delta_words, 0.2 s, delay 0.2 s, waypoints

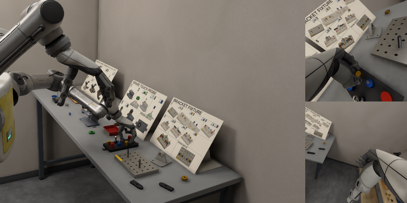R -163 274 816, 0 100 0, 98 0 22, 104, tips 9 -10 133, 25 112 135, 7 113 135, -11 113 131. L -91 772 1649, 0 100 0, -100 0 -9, 22, tips 15 -32 135, 25 -70 136, 7 -70 135, -11 -43 72. Base. Camera 815, 2 31 95, 100 -7 0

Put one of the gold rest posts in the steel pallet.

R right 0 L down 4 away 1 tipaway 0 close 22t500496500i500505500m500509500r500500500 B500500499
